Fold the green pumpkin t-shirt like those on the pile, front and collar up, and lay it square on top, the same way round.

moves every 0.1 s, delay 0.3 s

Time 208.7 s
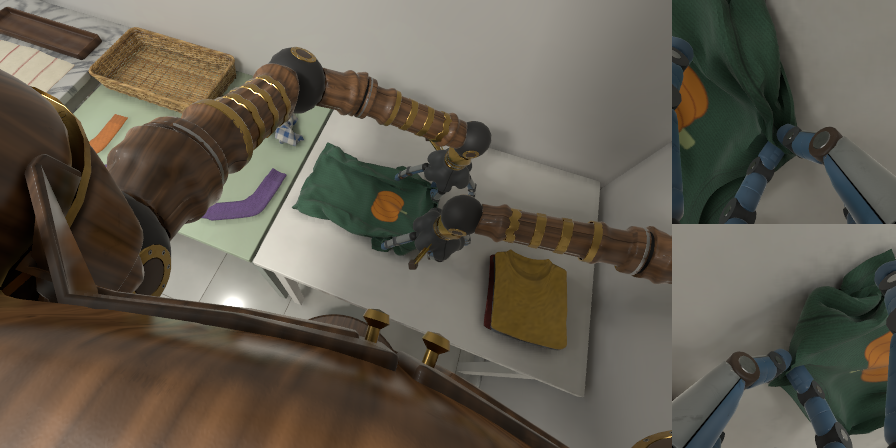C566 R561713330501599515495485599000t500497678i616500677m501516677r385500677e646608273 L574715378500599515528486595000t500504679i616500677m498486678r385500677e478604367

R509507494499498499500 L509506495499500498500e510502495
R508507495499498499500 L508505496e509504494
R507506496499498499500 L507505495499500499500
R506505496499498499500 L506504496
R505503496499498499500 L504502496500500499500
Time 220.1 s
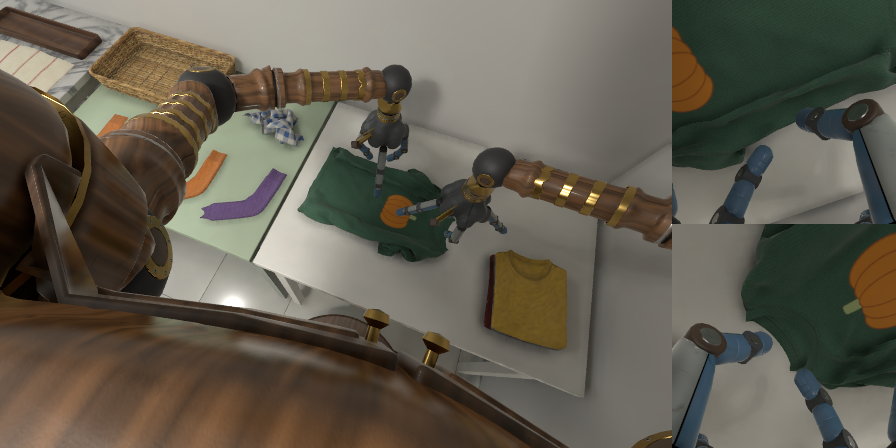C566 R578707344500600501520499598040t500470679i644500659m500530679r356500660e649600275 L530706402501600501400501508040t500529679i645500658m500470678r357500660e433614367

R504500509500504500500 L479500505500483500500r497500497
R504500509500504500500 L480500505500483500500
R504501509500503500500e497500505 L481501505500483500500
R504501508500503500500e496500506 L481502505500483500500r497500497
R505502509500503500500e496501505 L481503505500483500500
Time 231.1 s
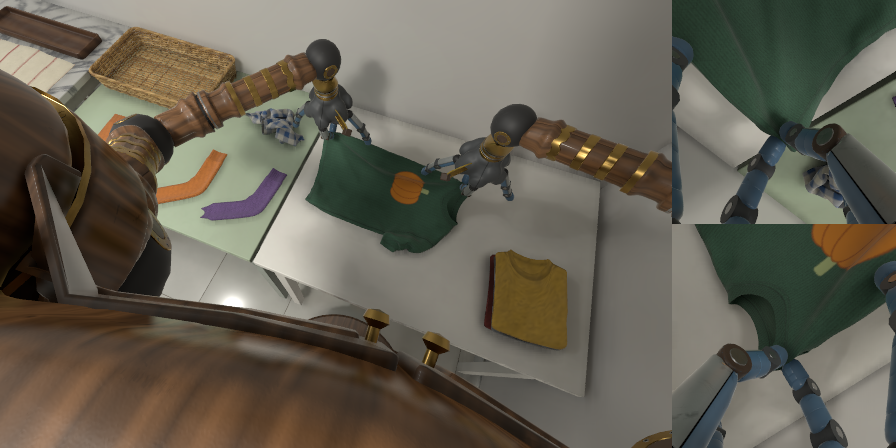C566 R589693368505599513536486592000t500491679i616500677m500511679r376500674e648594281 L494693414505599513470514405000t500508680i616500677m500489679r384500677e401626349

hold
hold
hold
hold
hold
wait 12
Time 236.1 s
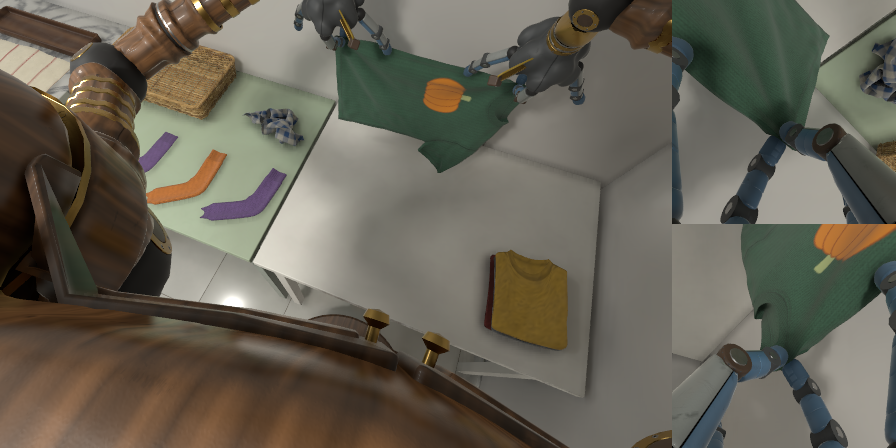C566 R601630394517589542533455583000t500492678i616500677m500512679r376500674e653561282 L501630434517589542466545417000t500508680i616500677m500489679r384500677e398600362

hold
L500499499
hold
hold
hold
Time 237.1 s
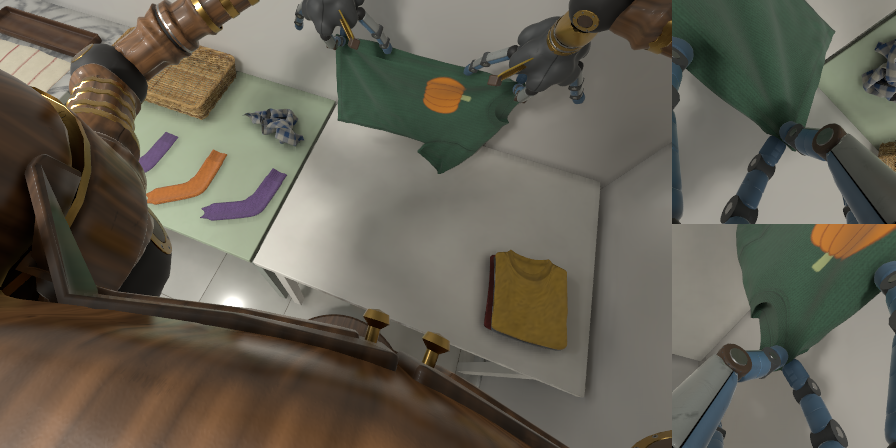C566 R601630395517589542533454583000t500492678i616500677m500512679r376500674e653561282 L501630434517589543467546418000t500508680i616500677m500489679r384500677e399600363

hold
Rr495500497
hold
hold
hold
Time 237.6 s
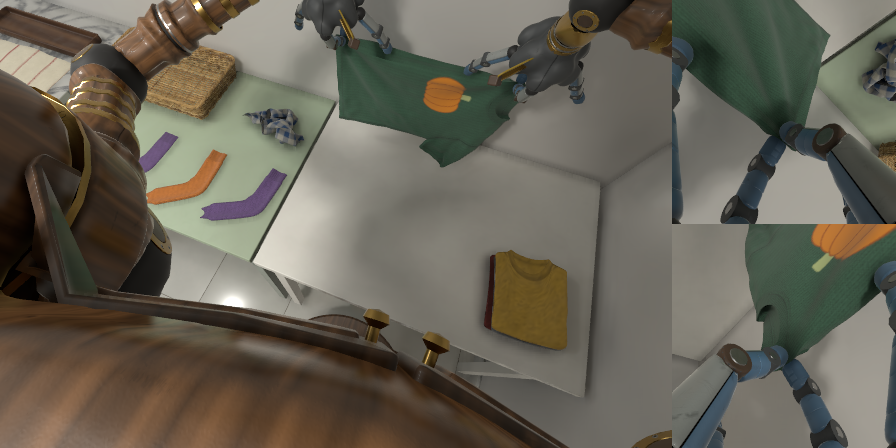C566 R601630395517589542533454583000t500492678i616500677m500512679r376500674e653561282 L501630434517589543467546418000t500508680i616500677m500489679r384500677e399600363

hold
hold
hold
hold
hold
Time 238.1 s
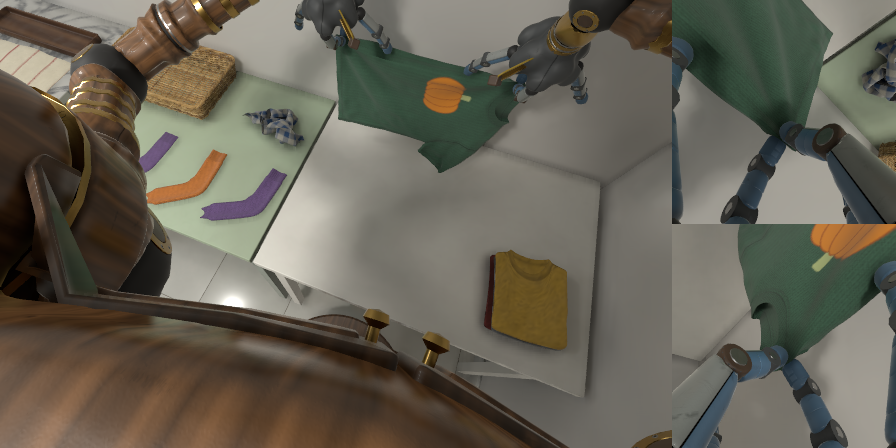C566 R601630395517589542533454583000t500492678i616500677m500512679r371500671e653561282 L501630434517589543467546418000t500508680i616500677m500489679r384500677e399600363

hold
hold
hold
R499503497 L499503497
R498507495 L498507495499500500500
R497510492 L497510493
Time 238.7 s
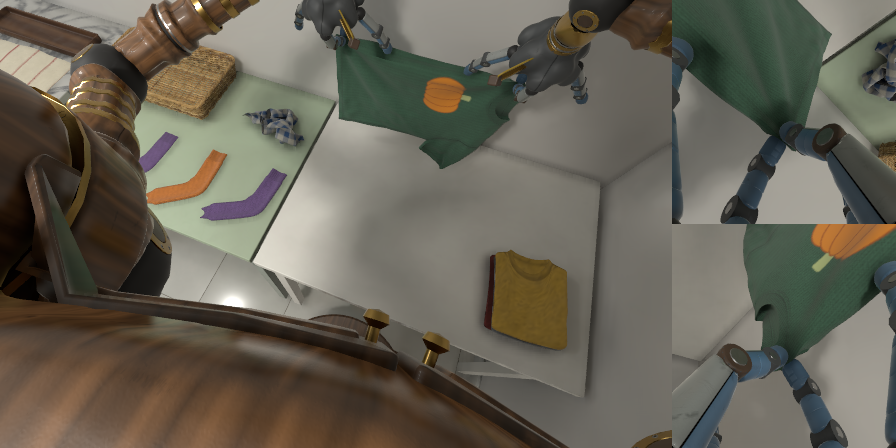C566 R601630395517589542533454583000t500492678i616500677m500512679r371500671e653561282 L501630434517589543467546418000t500508680i616500677m500489679r384500677e399600363

R496512490499500500500 L496511491499500501500
R495514488 L495513488
R494515486499500501500e501507499 L494515485e495507494
R493516483499500501500 L492516483499499501500
R492517480498500501500 L491517480498500501500
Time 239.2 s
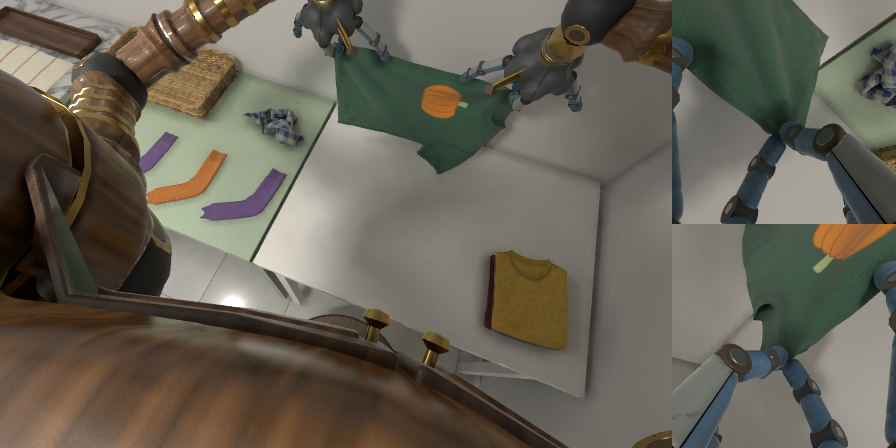C566 R600634393517589542533455583000t500492678i616500677m500512679r371500671e653564281 L500634433517589542467545417000t500508680i616500677m500489679r384500677e397603361

R491519478 L491519479
R491520478498500501500 L491520478498500501500
R491520478e501512496 L491519478498500501500
R491520478498500500500e500510498 L491520478498500501500
R491520478498500500500e500510498 L490520478498500501500
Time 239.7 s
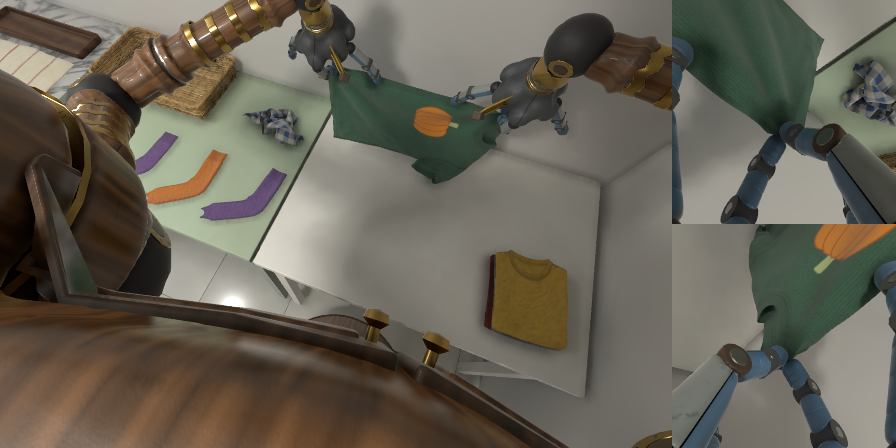C566 R595644383516590540533457584000t500492678i616500677m500511679r371500671e655569278 L495644423516590540466543416000t500508680i616500677m500489679r384500677e392609355

R490521478498500501500e500512497 L490521478
R490522478 L490522477498500500500
R489523476499500501500 L490522476498500501500e491512484
R490523476498500501500 L490522476498500501500e491511484
R490523476 L490522476498500501500e491512483
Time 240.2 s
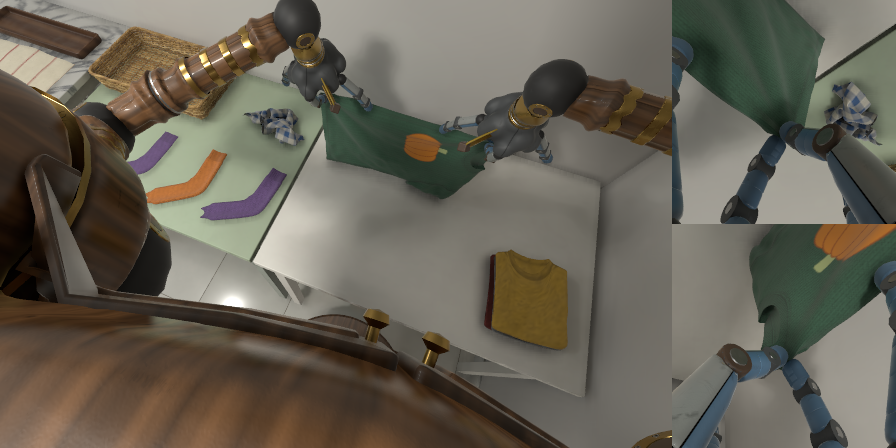C566 R590655372515592537534460585000t500492678i616500677m500511679r371500671e656575276 L490656412515592537466540415000t500508680i616500677m500489679r384500677e387617346

R490523475498500500500 L490523476e492512481
R490523475 L490523475498500501500e492511481
R490523476499500501500 L489523476e492511481
R490523476498500501500 L490523476498500501500e492510482
R490522477 L490522477
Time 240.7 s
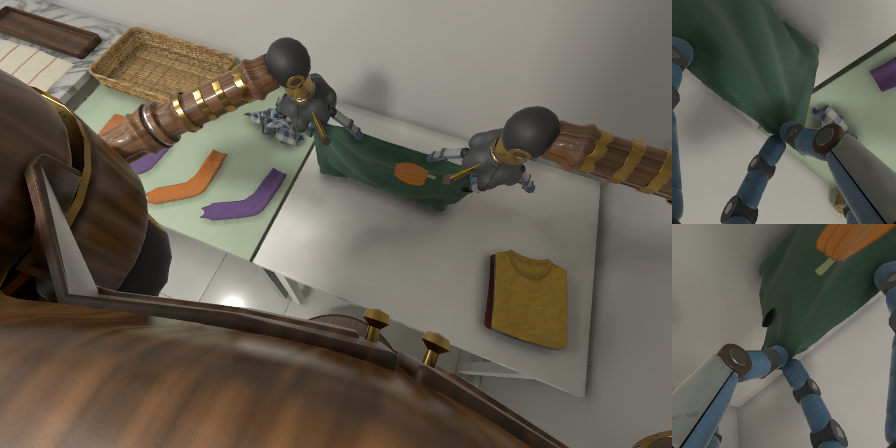C566 R584669359514593534534463586000t500492678i616500677m500511679r371500671e656584272 L485669399514593535465537414000t500508680i616500677m500489679r384500677e381624335

R491522478498500501500 L490522477498500501500
R491523477e497515495 L490523477
R491524477498500500500e497515496 L491523477498500501500
R490524476498500500500e496518495 L491523477
R490524477e497517494 L490523477498500501500
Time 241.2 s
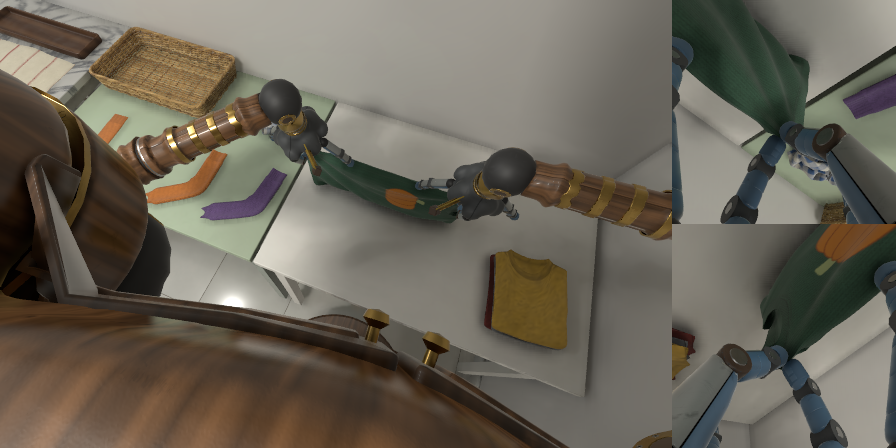C566 R579682347512594532535466587000t500492678i616500677m500511679r371500671e655593269 L479682387513594532465534413000t500508680i616500677m500489679r384500677e375630323

R490524477499500501500e496516494 L490523477
R491523477498500501500e496515494 L490523477498500501500
R491523478498500501500e496515494 L491523478498500501500
R492522479498500501500e496515493 L491523478498500501500
R492522478e496514494 L491521479498500500500
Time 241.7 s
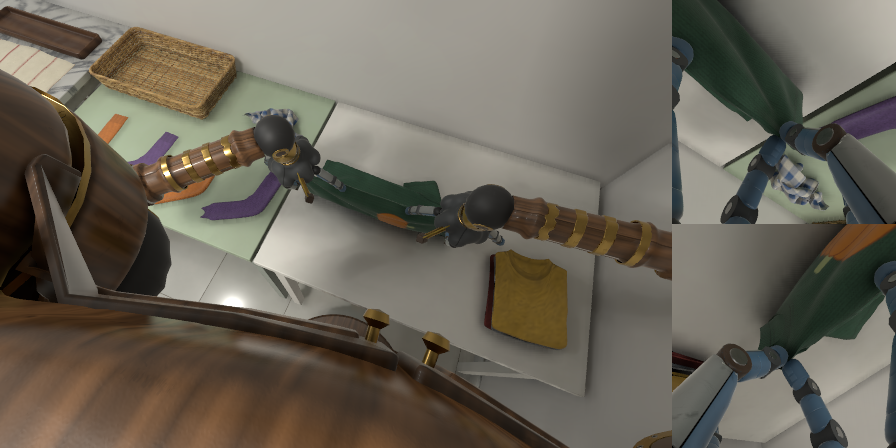C566 R574695335512595529535468588000t500492678i616500677m500511679r371500671e654602265 L474695375511595529464532412000t500508680i616500677m500489679r384500677e371633312

R492520479498500501500 L491519479497500500500
R491518480498500501500 L492518480498500501500e493491500
R492517481498500501500 L493517481498500501500e491484510
R493516482498500501500 L494516482497500501500e494490506
R494514483497500501500 L493514483497500501500e497497498
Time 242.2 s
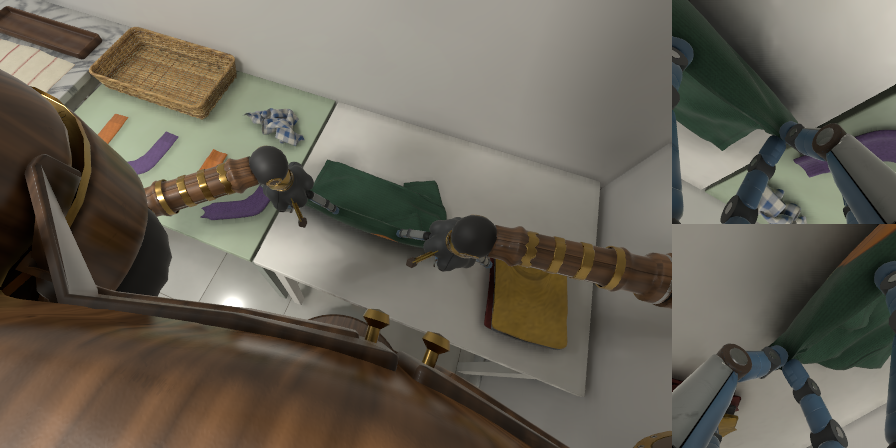C566 R569707324510596526535472589000t500491678i616500677m500511679r371500671e652610262 L469707364511596526464528411000t500508680i616500677m500489679r384500677e366633303

R494513484497500501500 L494512484497500501500e497498497
R495511485497500501500 L494511485497500501500e497493506
R495509486 L495509486497500501500e496490511
R496507488498500501500 L495507488498500501500e497490511
R496506488498500501500 L496505488498500501500
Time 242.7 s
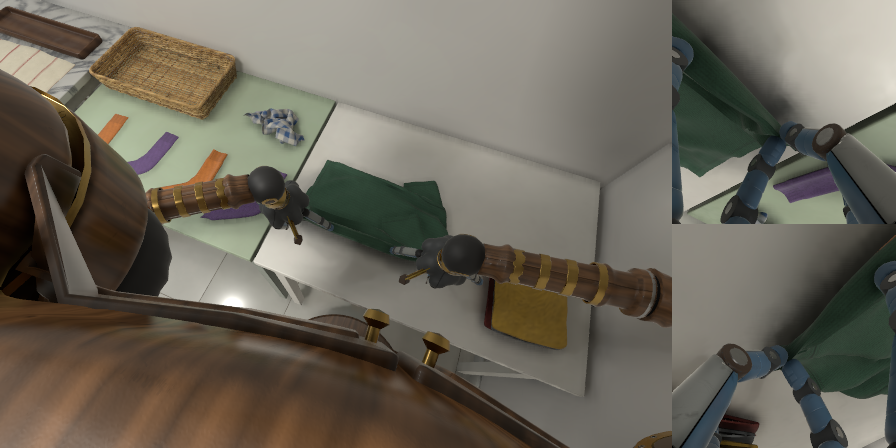C566 R566716315509597522536476590000t500491678i616500677m500511679r371500671e649615259 L466715355509597522464524410000t500508680i616500677m500489679r384500677e363629303

R497505489498500501500 L496504489498500501500
R497503490 L497503490
R497502491499500500500 L497503491498500500500
R497502492499500500500 L497502492
R498502494 L498501494
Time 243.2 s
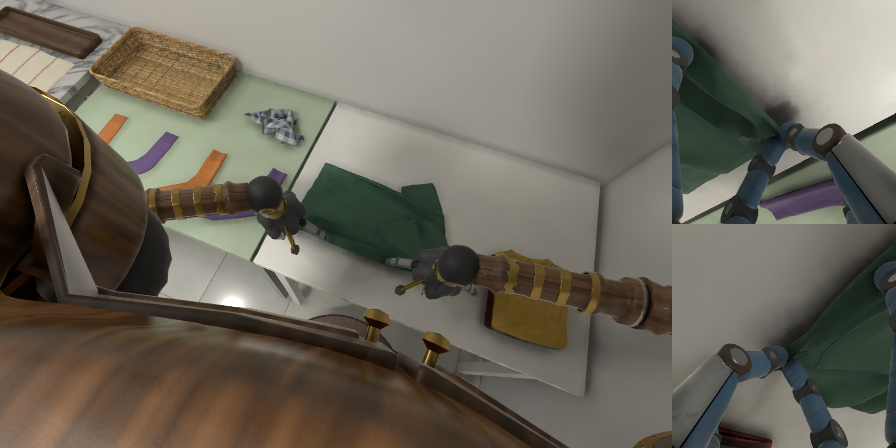C566 R563721308507598518536481591000t500491678i616500677m500511679r371500671e649618258 L463720348507598518464519409000t500508680i616500677m500489679r384500677e361625306

R499501496 L499500496
L500500498500500501500
L500499499
L500499499
hold
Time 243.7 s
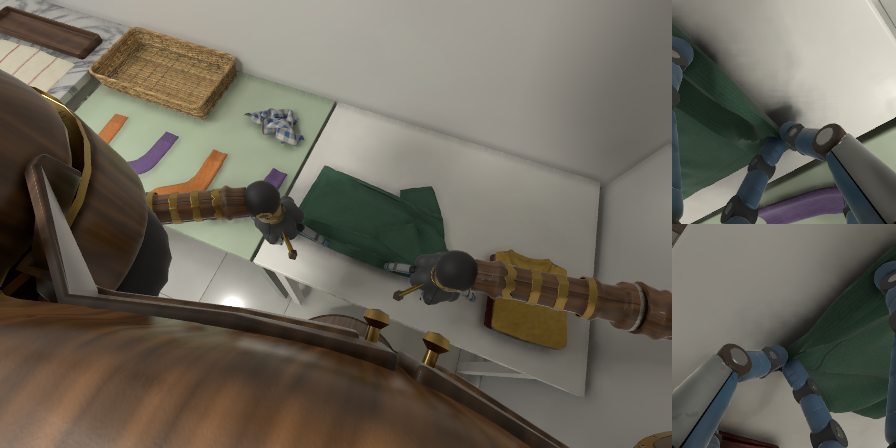C566 R562722305507598517536482591000t500491678i616500677m500511679r371500671e648619257 L462721345507598516464518408000t500508680i616500677m500489679r384500677e360625305

hold
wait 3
R500501498501500500500 L500501498502500499500e498496502
R499502497503500499500 L499502497504500498500e496493503
R498502496504500499500 L499502497504500498500e496492503
R499502496504500499500 L499502497504501498500e497493503
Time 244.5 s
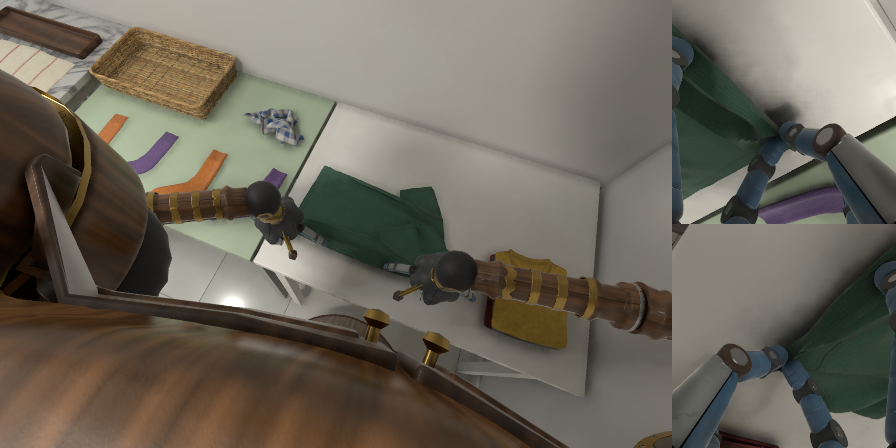C566 R562722305507598517536482591000t500491678i616500677m500511679r371500671e648619257 L461721345506598516464517408000t500508680i616500677m500489679r384500677e361625305

hold
R500501499
hold
hold
hold
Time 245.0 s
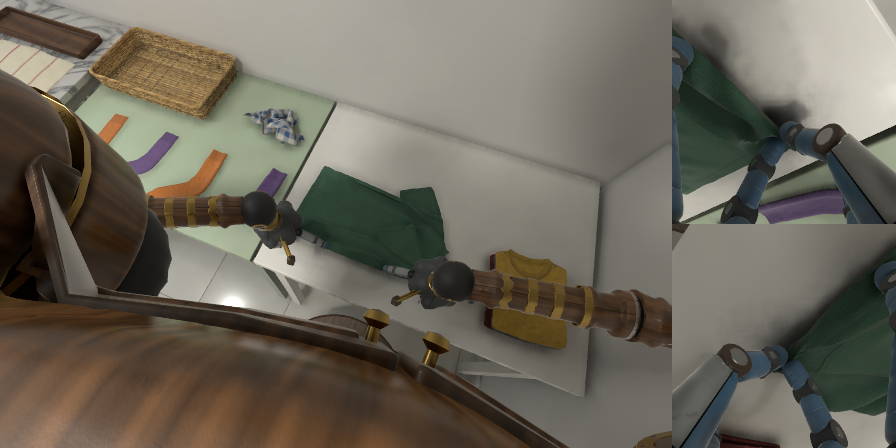C566 R561723304508597522536477590000t500491678i616500677m500511679r371500671e648621255 L461723344509597522464524410000t500508680i616500677m500489679r384500677e359622306

hold
hold
R501500498
L500500499
hold
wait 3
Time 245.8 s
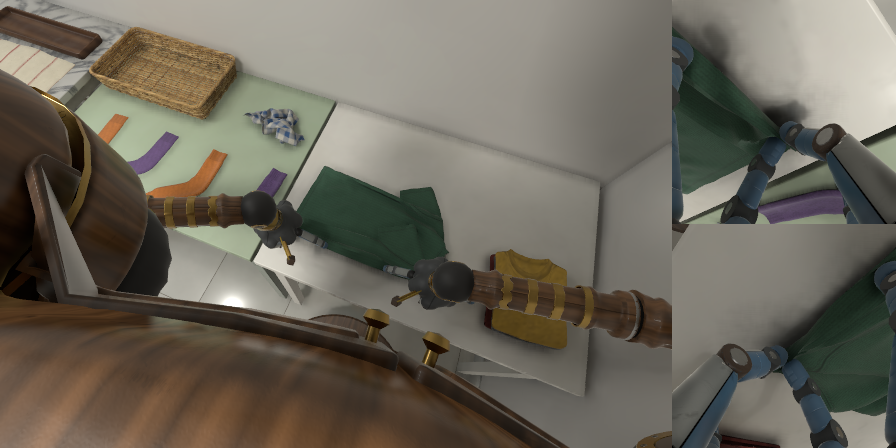C566 R561723304508597522536477590000t500491678i616500677m500511679r371500671e648621255 L461723344509597522464524410000t500508680i616500677m500489679r384500677e358621306

Rt500521486i503500499m500470478r498500499 Lt500477484i503500499m500532477r498500499
Rt500508493i514500493m500485489r495500496 Lt500491491i514500492m500516488r486500492
Rt500493499i521500487m500503498r487500490 Lt500510500i524500485m500497498r479500488
Rt500488500i524500484m500509500r487500490 Lt500513501i523500484m500490501r479500487
Rt500488502i517500487m500511502r488500491 Lt500513500i517500488m500487502r483500487
Ri510500492r494500495 Lt500506500i508500494m500491503r490500491
Rt500499500m500503501r495500496 Lt500501500i503500497m500497501r494500495
Rt500501500r496500496 Lt500499500
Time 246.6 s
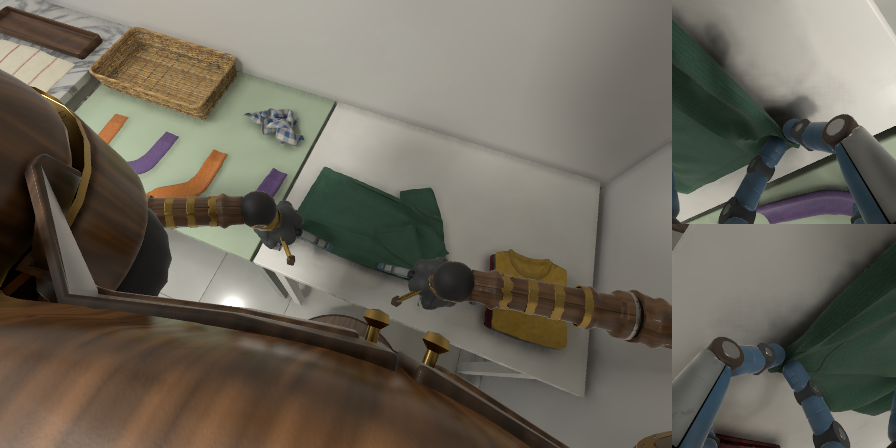C566 R561723304508597522536477590009t500485677i636500665m500513677r363500666e648621255 L461723344509597522464524410009t500516679i637500664m500487677r364500666e358622306

Rr497500497 Li503500497
Rr497500497 Li505500496
Rr495500496
Li503500497
Rr497500497
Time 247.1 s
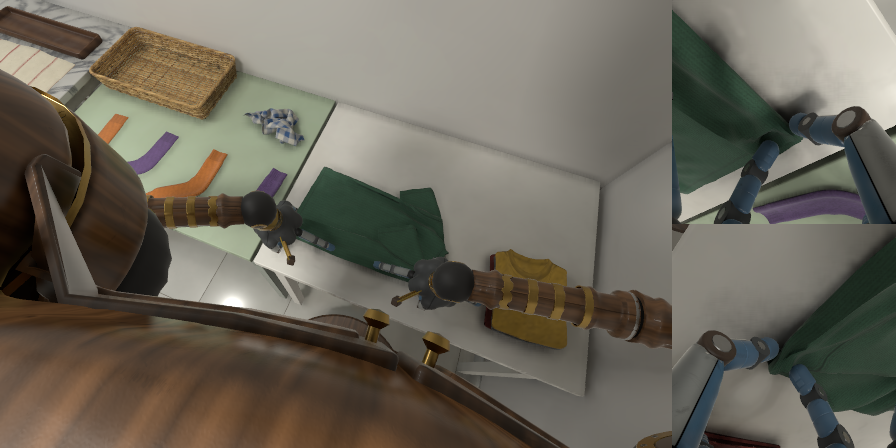C566 R561723304508597522536477590022t500479679i646500657m500521679r357500660e648621255 L461723344509597522464524410023t500521679i641500662m500479679r353500657e358622306

R499498497 L500498497
R498496494501500499500 L498495493
R497493493 L497492491501499500500
R497491493 L498491492
R498488495 L499489495499500501500
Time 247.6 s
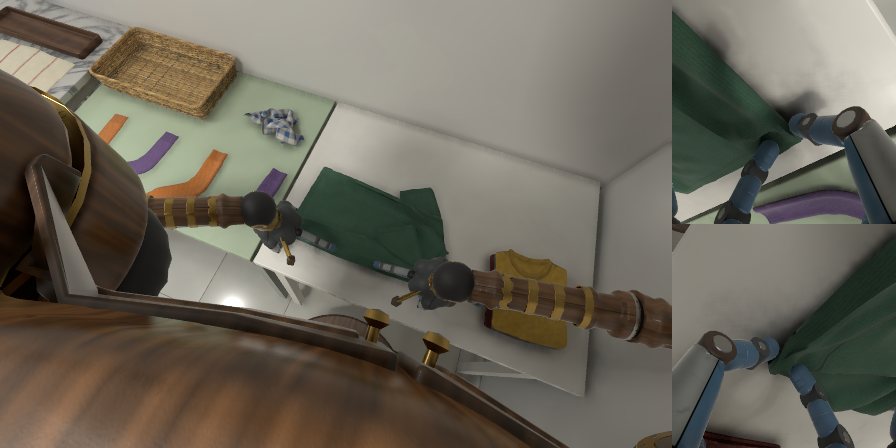C566 R561723304508597522536477590022t500479679i646500657m500521679r354500657e648621255 L461723344509597522464524410022t500521679i646500657m500479679r354500658e358621306

R498485498498501501500e503493505 L501485498498500501500
R499482500496501501500 L502482499497500501500
R498480501496500501500 L502481499496500502500
R497482501497500501500 L501483500496500502500
R497486502497500501500 L501486501497500501500
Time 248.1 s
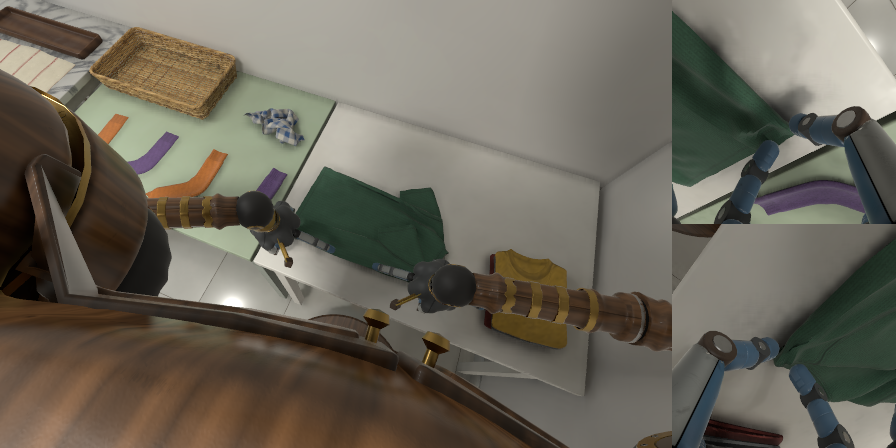C566 R560717301509597522536477590022t500479679i646500657m500521679r354500657e649620255 L460717341508597522464523410022t500521679i646500657m500479679r354500658e357619305

R499490507497500501500 L503489504498500501500
R501492514498500501500 L506492510498500501500
R504494521498500501500t500494500m500505500 L509494516497500501500t500506500m500495500
R505494528498500501500m500506500e500491515 L511494522497500501500
R506495533498500501500e499489518 L513494526498500501500m500495500
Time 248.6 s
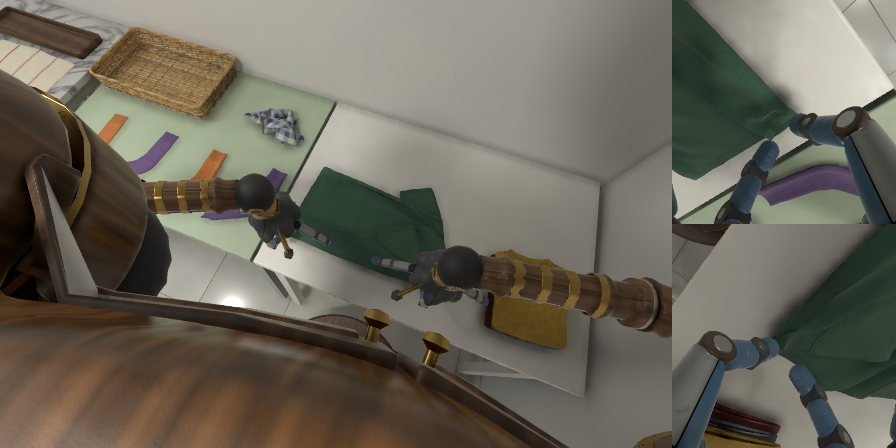C566 R558709303507599515537483591022t500479679i646500657m500521679r354500657e649617258 L461709342506599516464517408022t500521679i646500657m500479679r354500658e357617311

R507495536498500501500 L515495528498500501500
R508495537498500501500 L515495529498500501500
R509496538498500502500 L515496530498500501500
R509497537498500501500e495492519 L515497529499500501500e520500526
R508497535498500501500e494492520 L514497527499500501500
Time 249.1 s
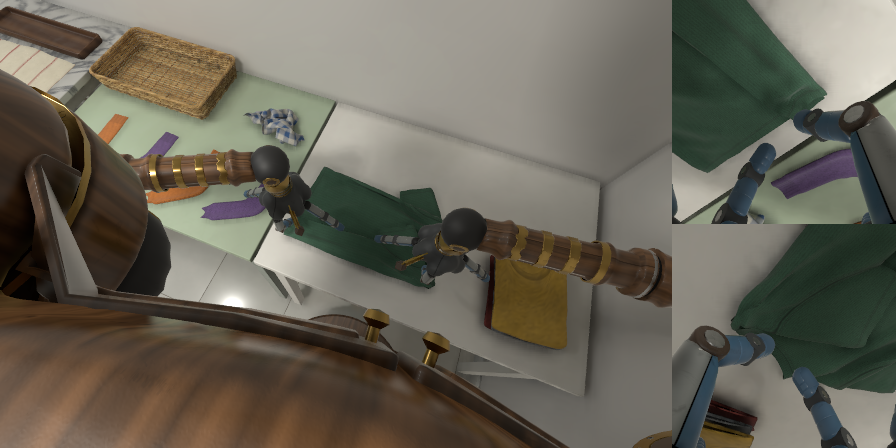C566 R561706319505599511537488592033t500473679i646500657m500527679r354500657e648613266 L467706354504599510463511408033t500527679i646500657m500474679r354500658e365618322

R506498533e493495518 L513498525499500501500
R505499531499500501500e493496516 L512499522499500500500
R505500529e491497516 L511500521499500500500
R505501529499500501500e490498516 L511501522499500501500
R505502530e489499517 L512502521499500501500
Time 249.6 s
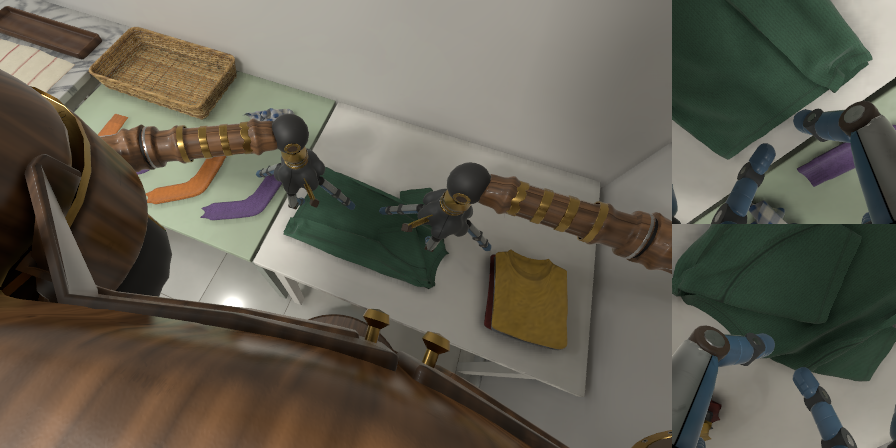C566 R565705339503600506537493593034t500473679i646500657m500527679r354500657e645609275 L475705369502600506463507407034t500527679i646500657m500473679r354500658e375618334

R505502531499500501500e489499517 L511502521499500500500
R506503529e488499517 L511503521499500500500
R505503528500500500500 L510503520
R504504526499500500500 L510504518499500500500
R504504524499500501500 L509504517
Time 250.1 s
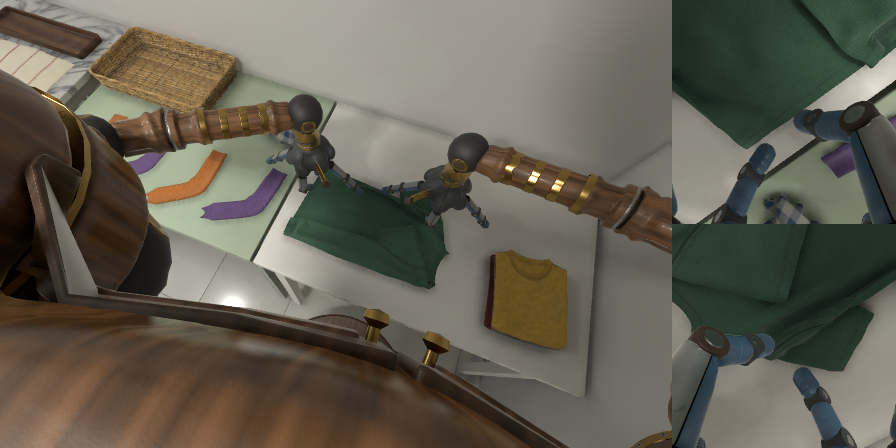C566 R567706356501600503537497593034t500473679i646500657m500527679r354500657e640608284 L481706382501600503463503407034t500527679i646500657m500473679r354500658e384618343

R505505522 L508505516499500501500
R505505520e488500513 L507505514
R504507517500500500500 L507506512
R504508515 L506508511
R504510513 L506509510
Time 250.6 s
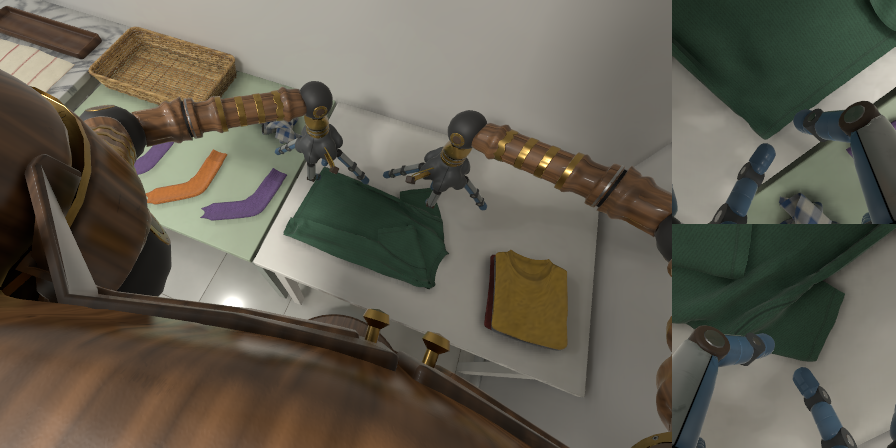C566 R570709370500600500537500593034t500473679i646500657m500527679r354500657e633608292 L486709392500600500463500407034t500527679i646500657m500473679r354500658e393619349

R503511512 L505510509
R503509508 L504509505
L502504501e505500503
R501499499 Le503498503
hold
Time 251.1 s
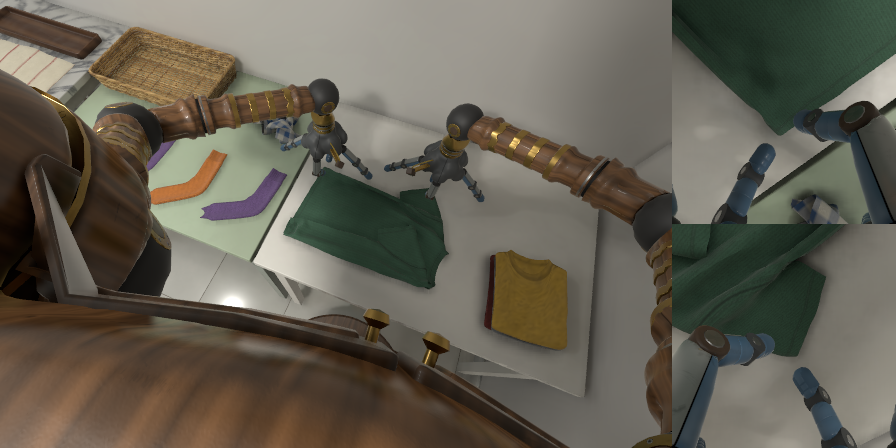C566 R572714378500600499537500593034t500473679i646500657m500527679r354500657e627610297 L489714398500600500463500407034t500527679i646500657m500473679r354500658e399620351

hold
hold
R500503498 L500502499
R501506497 L500506499
R501509496 L500509499
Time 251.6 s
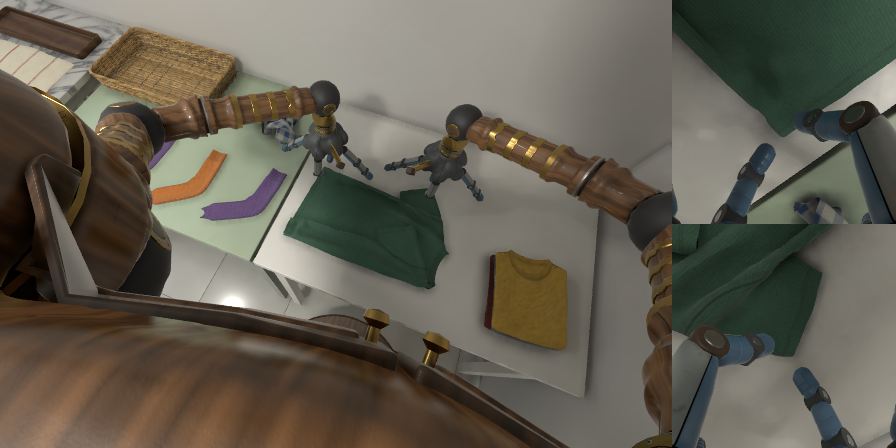C566 R572715380500600500537500593034t500473679i646500657m500527679r354500657e626610297 L489715399500600500463500407034t500527679i646500657m500473679r354500658e399620352

R501511496e497504500 L499510499
R500512495 L499511498500500500500
R501511495 L499511498
R501509495 L500509498
R501507497 L500507499
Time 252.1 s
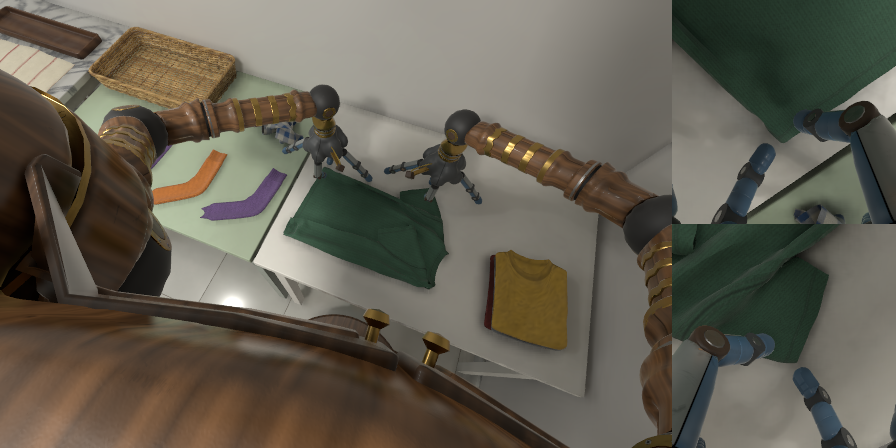C566 R572719379500600500537500593034t500473679i646500657m500527679r354500657e626612297 L489719399500600500463500407034t500527679i646500657m500473679r354500658e400622351

hold
R500501498500500501500
hold
hold
hold
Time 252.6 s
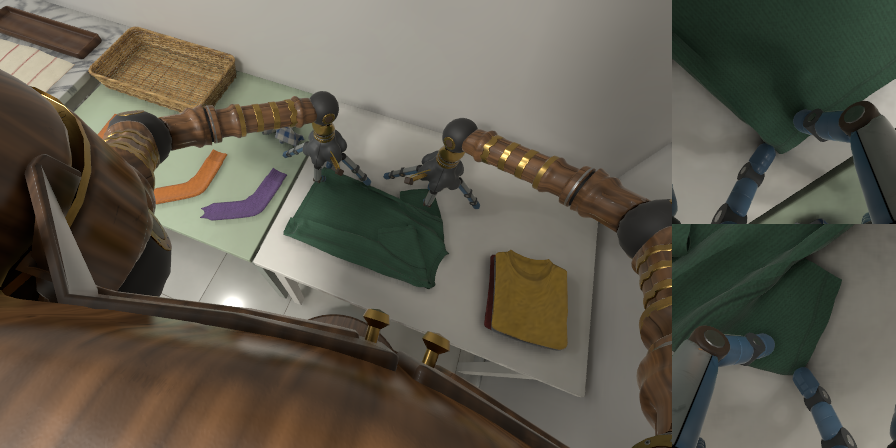C566 R573724378500600500537500593034t500473679i646500657m500527679r354500657e625614296 L489724399500600500463500407034t500527679i646500657m500473679r354500658e401624350

hold
L500500498
R500501499
R500502499 L501500499
R500502499 L501500499
R501502499 L500501499
R501503498
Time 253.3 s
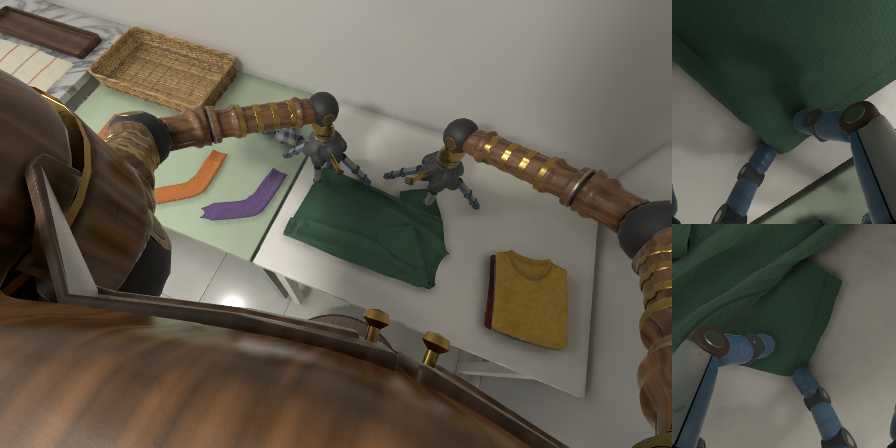C566 R573724377500600500537500593034t500473679i646500657m500527679r354500657e625614295 L489724399500600500463500407034t500527679i646500657m500473679r354500658e401624350

L500500499
hold
Rt500504500m500496500 L501501499t500496500m500505500
hold
Rt500504500 Lt500496501m500506500
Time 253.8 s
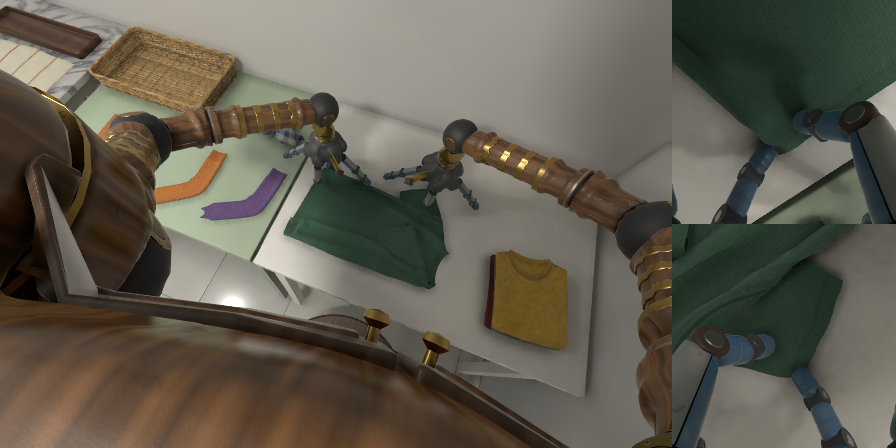C566 R573725378500600500537500593033t500474679i646500657m500526678r354500657e625615296 L489725399500600500463500407033t500526678i646500657m500473679r354500658e401625350

R500502499t500504501m500497501 L500501500t500496501m500506500
Rt500504501m500497501 Lt500496501m500506500
Rt500504501m500497501 Lt500495500m500506499
Rt500505500m500496500 Lt500495500m500506499
Rt500505500m500496500 Lt500495500m500506499
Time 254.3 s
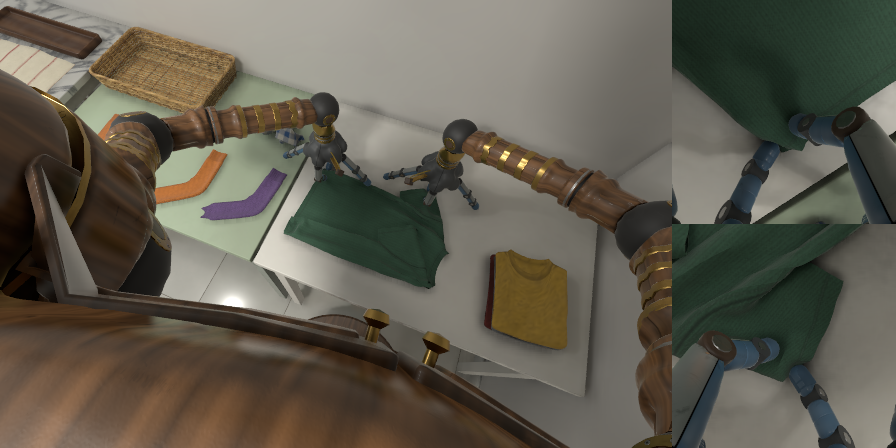C566 R573725378500600500537500593021t500481679i646500657m500521678r354500657e625615296 L489725399500600500463500407020t500520679i646500657m500480680r354500658e402625350

Rt500505500m500496500 Lt500496500m500505500
R501503498t500505500m500496500 Lt500496501m500505500
Rt500504500m500496501 Lt500496501m500505500
Rt500504501m500497501 Lm500506500
Rt500504500m500496500 L500502499t500502500m500508501
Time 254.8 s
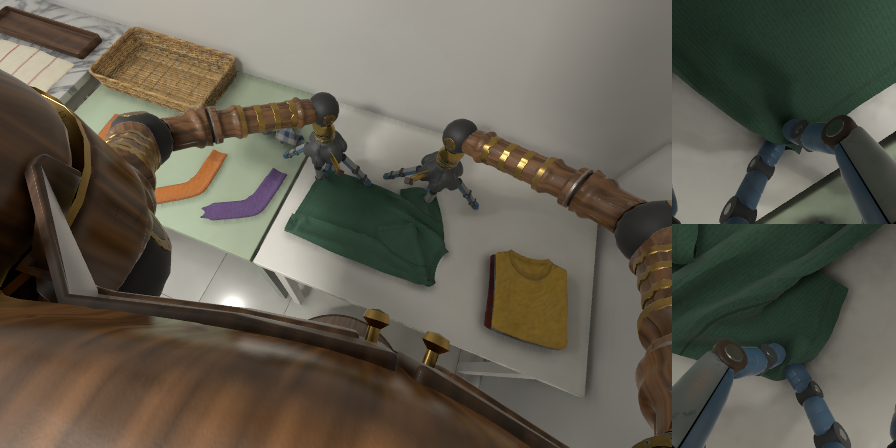C566 R573725378500600500537500593006t500489679i646500657m500514678r354500657e624615296 L489725399500600500463500407004t500511678i646500657m500488679r354500658e402625350

R501503499t500506497i498500501m500492496r502500501 Lt500498499m500508500
R501503499t500516490i495500505m500478486r507500506 L500503498t500486493i497500503m500516489r502500502
Rt500524483i492500506m500467476r508500506 L500503498t500476486i493500506m500527477r506500505
Rt500526482i492500506m500464474r508500506 L500502498t500470480i493500506m500537467r509500508
Ri492500506r508500506 Lt500473482i492500506m500538469r508500507
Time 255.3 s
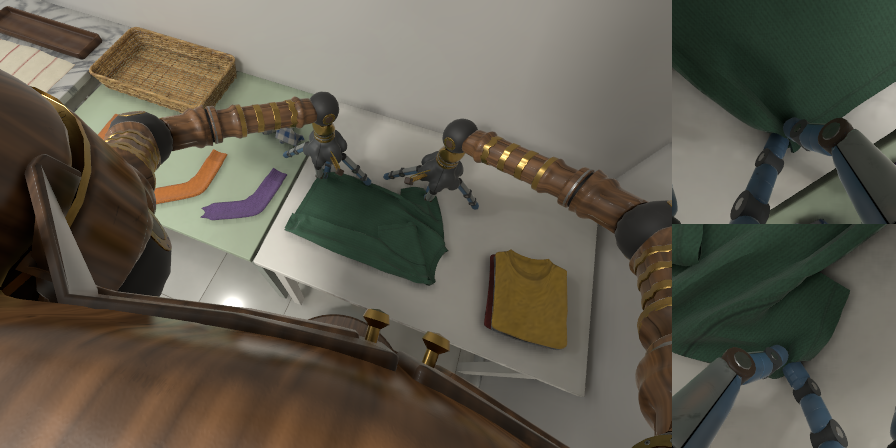C566 R573725378500600500537500593000t500492680i645500658m500512679r355500658e625615296 L489724400500600500463500407000t500513681i646500657m500493682r354500658e402624351

Ri492500505r508500505 Li492500506r508500506
Ri492500505r508500505 Li492500506r508500506
Ri492500505r508500505 L500502499i492500505
Ri492500505r507500504 Li492500505r502500501
Ri492500504r507500504 Li492500505
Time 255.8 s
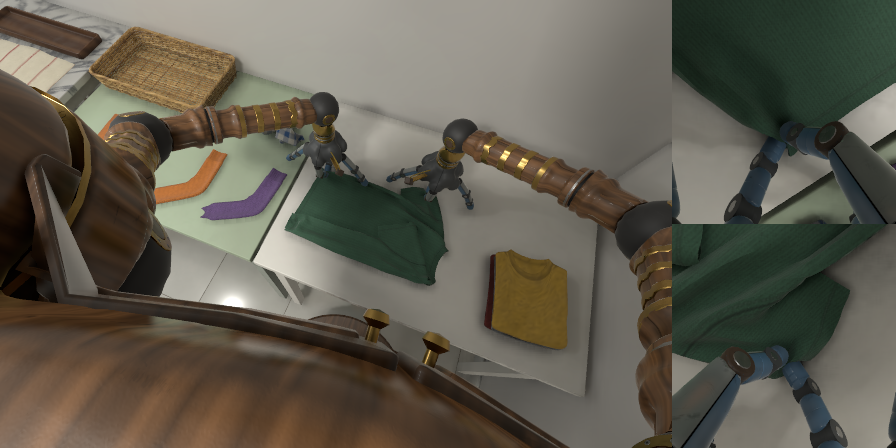C566 R573725378500600500537500593000t500492679i632500668m500511679r368500668e625615296 L489724399500600500463500407000t500508679i635500667m500489681r367500668e401624350

Ri492500504r507500504 Li492500505
Ri493500504 Lr503500502
Rr506500503 Lr505500503
Ri496500502r505500503 Lr504500502
hold
